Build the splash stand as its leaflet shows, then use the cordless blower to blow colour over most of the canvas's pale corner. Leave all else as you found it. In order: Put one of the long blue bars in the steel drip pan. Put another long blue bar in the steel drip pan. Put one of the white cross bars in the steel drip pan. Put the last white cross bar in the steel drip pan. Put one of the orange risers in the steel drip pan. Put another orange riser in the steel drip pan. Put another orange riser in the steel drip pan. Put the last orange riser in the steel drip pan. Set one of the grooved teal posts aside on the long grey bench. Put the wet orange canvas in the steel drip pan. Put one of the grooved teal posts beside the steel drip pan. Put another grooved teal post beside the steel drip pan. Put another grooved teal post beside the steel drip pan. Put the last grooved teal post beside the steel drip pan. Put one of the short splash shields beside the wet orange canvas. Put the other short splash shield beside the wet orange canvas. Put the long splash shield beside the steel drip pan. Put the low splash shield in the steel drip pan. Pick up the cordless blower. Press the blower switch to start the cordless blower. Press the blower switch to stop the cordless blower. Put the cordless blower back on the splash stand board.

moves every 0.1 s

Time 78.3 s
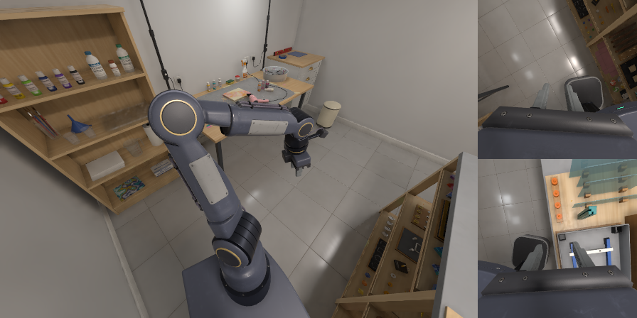C547 R627623199520597517564500423060e545539167 L557623348526597504517500401032e472546320 E565547

B499497511
B498498506
B490494509
B478486518
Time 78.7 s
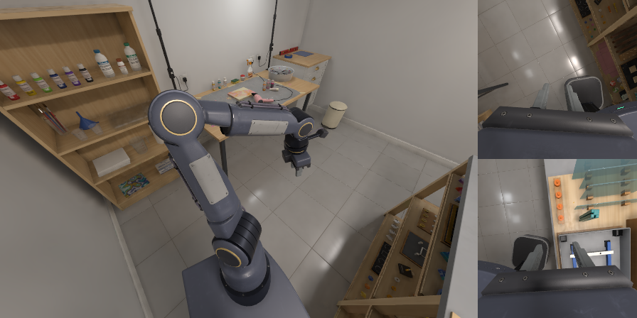C547 R626623199519597516564500423060e545539166 L557624348525597504517500401032e472546319 E565547

B465478529
B456472537
B451468542
B452468541
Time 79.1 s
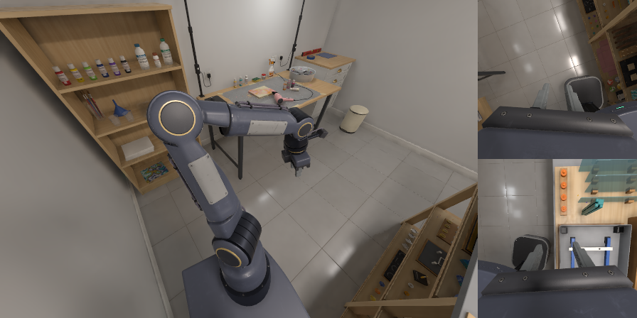C547 R627623199520597517564500423060e546539169 L557623348526597504517500401032e475546323 E565547

B454470539
B462475533
B472482525
B484490514
